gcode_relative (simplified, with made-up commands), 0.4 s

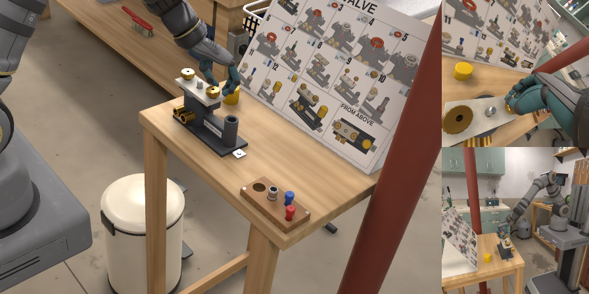R 536 47 105, 1 1 -100, 68 -73 1, 7, tips 23 38 99, 20 56 106, 6 59 105. Base. Camera -52 -610 644, 54 57 -62, 77 -64 7

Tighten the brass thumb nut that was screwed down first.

G91 G1 X-0.1 Y-0.2 Z0.1 A0.0 B0.0 C0.0 S55.7
M100 (thumb) -6.4 -17.5 -1.0
M100 (index) -0.4 0.7 -1.0
M100 (middle) 0.0 -0.3 0.9
